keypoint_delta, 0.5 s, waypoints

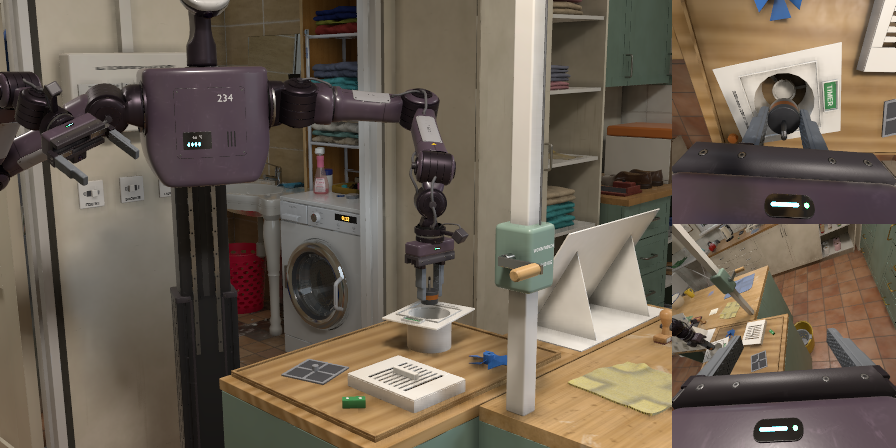R -424 176 1484, 76 48 -44, -61 30 -73, 110. L 201 514 1758, 0 100 0, -80 0 -60, 39. Base. Camera 648, 0 20 98, 100 2 0

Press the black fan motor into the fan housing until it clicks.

R499500500 L499559499531500523470499477 B500500500
